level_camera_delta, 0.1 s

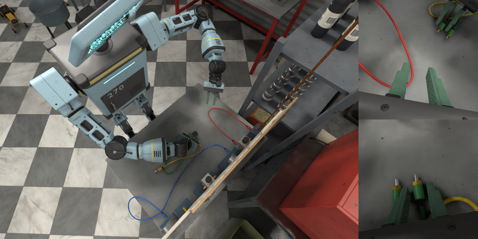R 58 1078 398, 39 74 55, 81 0 -59, 29. L 160 971 581, -12 76 -63, -99 -1 17, 29. Base. Camera 1096, -3 90 44, 100 3 0

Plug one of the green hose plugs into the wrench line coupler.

R500500500500500500471 B500500500
